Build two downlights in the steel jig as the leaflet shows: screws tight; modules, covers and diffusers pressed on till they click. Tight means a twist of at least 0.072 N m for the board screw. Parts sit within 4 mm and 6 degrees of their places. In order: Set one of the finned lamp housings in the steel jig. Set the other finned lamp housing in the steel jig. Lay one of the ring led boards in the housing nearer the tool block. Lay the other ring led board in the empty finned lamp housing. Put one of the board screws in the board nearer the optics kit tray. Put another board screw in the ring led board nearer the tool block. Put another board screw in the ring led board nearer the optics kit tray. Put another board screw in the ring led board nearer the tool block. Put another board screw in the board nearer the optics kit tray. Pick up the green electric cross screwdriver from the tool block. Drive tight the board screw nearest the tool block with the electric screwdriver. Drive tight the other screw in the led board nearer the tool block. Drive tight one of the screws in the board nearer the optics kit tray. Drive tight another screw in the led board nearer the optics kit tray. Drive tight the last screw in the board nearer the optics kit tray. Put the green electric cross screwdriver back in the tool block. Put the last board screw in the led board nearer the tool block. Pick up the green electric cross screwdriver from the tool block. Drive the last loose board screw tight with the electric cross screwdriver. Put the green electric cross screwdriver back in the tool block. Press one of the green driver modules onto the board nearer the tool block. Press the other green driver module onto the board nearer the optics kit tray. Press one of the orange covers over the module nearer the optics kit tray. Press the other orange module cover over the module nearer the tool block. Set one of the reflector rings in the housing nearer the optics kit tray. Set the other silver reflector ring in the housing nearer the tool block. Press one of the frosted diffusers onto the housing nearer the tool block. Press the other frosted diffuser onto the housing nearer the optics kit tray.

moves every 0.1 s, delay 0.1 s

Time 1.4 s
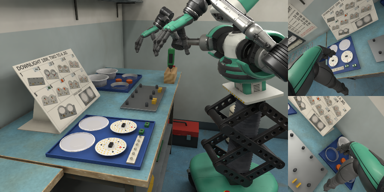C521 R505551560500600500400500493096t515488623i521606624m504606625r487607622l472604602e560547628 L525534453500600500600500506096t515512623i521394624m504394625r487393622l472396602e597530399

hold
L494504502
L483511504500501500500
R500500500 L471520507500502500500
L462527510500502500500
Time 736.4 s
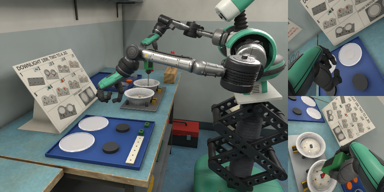C521 R507560545501600499411500455035t515522624i520572625m504572626r487569622l472568609e578527624 L467580439500600500600500494005t517467606i518439608m507456574r490460566l479461560e569542404

R500501500
R500501501500501500500
R500501501
R500501500
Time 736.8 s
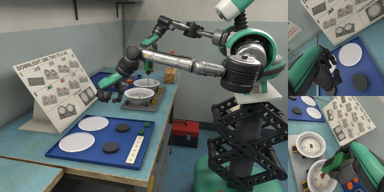C521 R507561545501600499411500455035t515522624i520572625m504572626r487569622l472568609e578528624 L467580439500600500600500494005t517467606i518439608m507456574r490460566l479461560e569542404

R500501500
R500502500
hold
R500499500
hold
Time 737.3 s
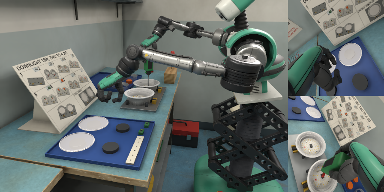C521 R507562545501600499410500456035t515522624i520572625m504572626r487569622l472568609e578528624 L467580439500600500600500494005t517467606i518439608m507456574r490460566l479461560e569542404

R500499500
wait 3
R500500500
R500503500
R500505500
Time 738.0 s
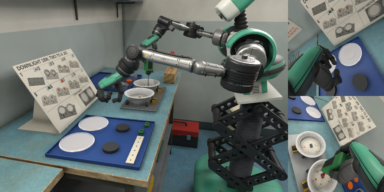C521 R507562545501600499410501456035t515522624i520572625m504572626r487569622l472568609e578528624 L467580439500600500600500494005t517467606i518439608m507456574r490460566l479461560e569542404

R501506500
R500507500
R500508501
hold
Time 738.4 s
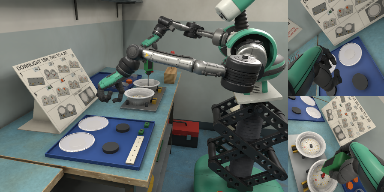C521 R507562545501600499410500456035t514522624i520572625m504572626r487569622l472568609e578528624 L467580439500600500600500494005t517467606i518439608m507456574r490460566l479461560e569542404

hold
R500508500
hold
R500509500
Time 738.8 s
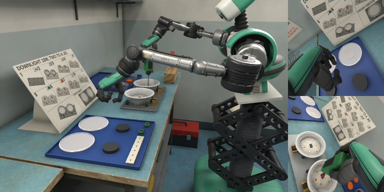C521 R507562545500600499410500456035t514522624i520572625m504572626r487569622l472568609e578528624 L467580439500600500600500494005t517467606i518439608m507456574r490460566l479461560e569542404

hold
hold
hold
hold
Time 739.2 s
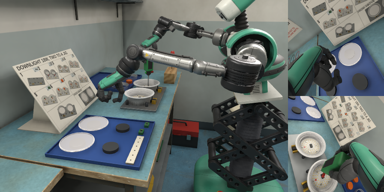C521 R507562545500600499410500456035t514522624i520572625m504572626r487569622l472568609e578528624 L467580439500600500600500494005t517467606i518439608m507456574r490460566l479461560e569542404

hold
hold
hold
R500509501
